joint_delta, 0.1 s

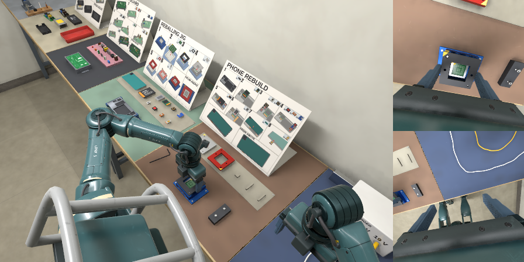R joints 114 34 -74 97 -64 115 -108, 393 -139 272, 0 0 -100, 0 -100 0, 110. L joints 105 66 -102 122 -84 88 -121, 379 269 50, 0 0 -100, 6 -100 0, 79. Torso joints 255. Base. Camera 74 -171 890, 41 55 -73, 81 -59 1

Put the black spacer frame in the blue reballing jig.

L493500497501493494501490 B500500500
